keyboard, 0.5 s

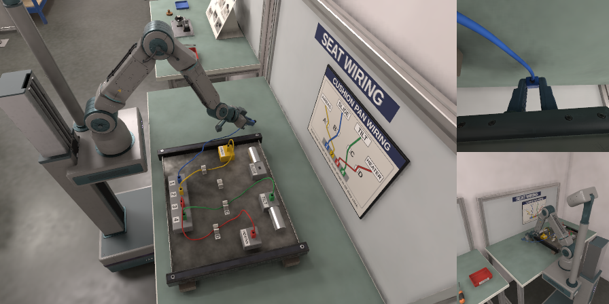R 101 877 917, 67 65 36, -48 0 88, 18. Base. Camera 918, 0 77 64, 100 0 0

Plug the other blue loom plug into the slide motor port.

> a25 r131 s35 k11 q10 l7 x17
